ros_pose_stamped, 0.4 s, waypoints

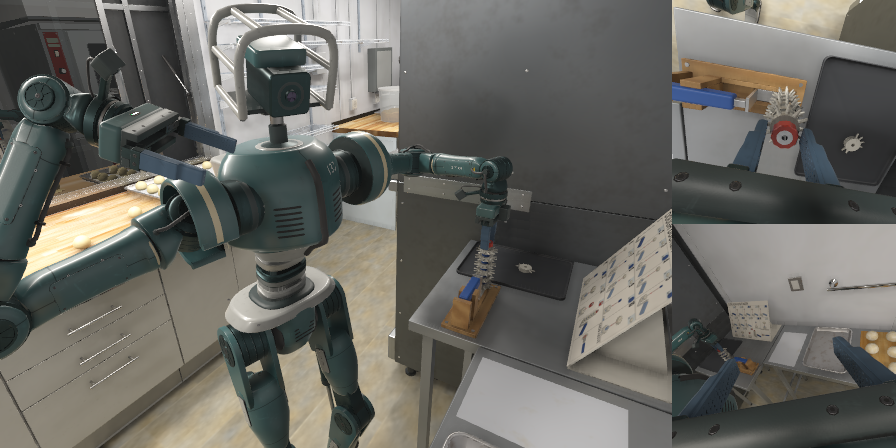R 230 -243 553, 67 64 -37, 67 -74 -9, 110. L 280 486 168, 0 0 -100, -17 98 0, 39. Base. Camera 721 -463 677, -68 60 -41, 68 73 -5
right_pose: {position: {x: 0.2302, y: -0.2430, z: 0.5531}, orientation: {x: -0.780, y: -0.274, z: -0.511, w: 0.234}}
right_gripper: {position: 0.1100}
left_pose: {position: {x: 0.2797, y: 0.4860, z: 0.1677}, orientation: {x: -0.087, y: 0.996, z: 0.000, w: 0.002}}
left_gripper: {position: 0.0387}
base: {forward: 0.0000, left: 0.0000, turn_left: 0.000}

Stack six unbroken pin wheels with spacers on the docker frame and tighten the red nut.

right_pose: {position: {x: 0.2301, y: -0.2430, z: 0.5528}, orientation: {x: -0.780, y: -0.274, z: -0.511, w: 0.234}}
left_pose: {position: {x: 0.2792, y: 0.4863, z: 0.1676}, orientation: {x: -0.187, y: 0.982, z: -0.001, w: 0.002}}
left_gripper: {position: 0.0367}
base: {forward: -0.0001, left: 0.0000, turn_left: 0.000}
